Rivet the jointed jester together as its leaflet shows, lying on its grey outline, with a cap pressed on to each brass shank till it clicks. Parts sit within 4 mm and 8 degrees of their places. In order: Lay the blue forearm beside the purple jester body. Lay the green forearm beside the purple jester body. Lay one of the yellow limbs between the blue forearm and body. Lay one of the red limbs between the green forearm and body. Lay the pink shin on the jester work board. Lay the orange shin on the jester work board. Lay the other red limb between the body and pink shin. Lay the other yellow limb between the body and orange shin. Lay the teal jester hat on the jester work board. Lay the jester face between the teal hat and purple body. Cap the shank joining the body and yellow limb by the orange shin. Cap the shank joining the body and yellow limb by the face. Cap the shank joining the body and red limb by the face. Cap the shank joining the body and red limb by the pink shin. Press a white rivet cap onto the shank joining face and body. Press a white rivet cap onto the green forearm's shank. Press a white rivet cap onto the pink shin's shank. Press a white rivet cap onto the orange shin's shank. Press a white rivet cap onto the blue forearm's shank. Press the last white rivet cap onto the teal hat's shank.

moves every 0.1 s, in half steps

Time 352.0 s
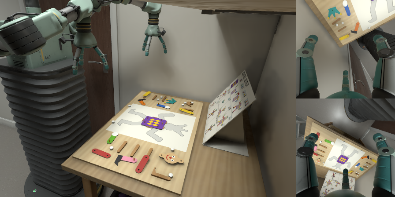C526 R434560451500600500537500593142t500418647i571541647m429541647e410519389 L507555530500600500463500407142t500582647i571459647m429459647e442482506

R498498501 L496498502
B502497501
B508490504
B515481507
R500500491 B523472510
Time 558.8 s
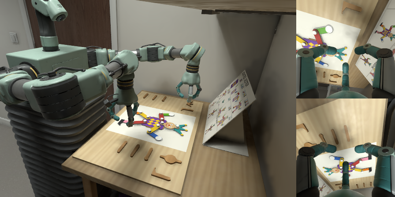C526 R481601408500600500460500592050t500467634i528516634m471517634e451544345 L556602466499600500591501540049t500533634i528484633m472484634e509555517

L549498581
L538498562
L526496545
L514496524
hold
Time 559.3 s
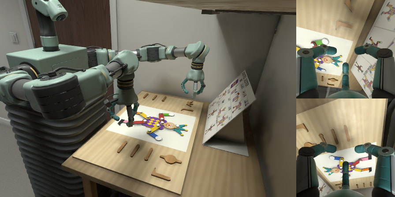C526 R481601408500600500460500592050t500467634i528516634m471517634e451544345 L564602478499600500591501540049t500533634i528484633m472484634e509556521

hold
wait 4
L495496498
hold
hold
hold
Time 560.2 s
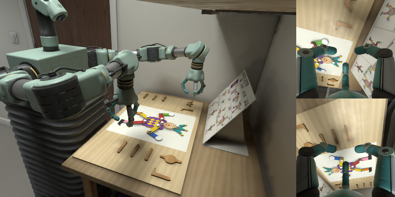C526 R481601408500600500460500592050t500467634i528516634m471517634e451544345 L564602478499600500591501540049t500533634i528484633m472484634e509556521

hold
hold
hold
hold
hold
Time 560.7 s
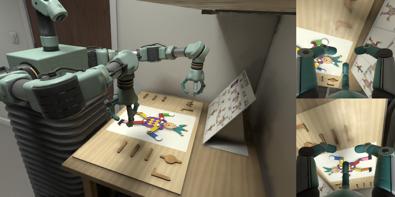C526 R481601408500600500460500592050t500467634i528516634m471517634e451544345 L564602478499600500591501540049t500533634i528484633m472484634e509556521

done
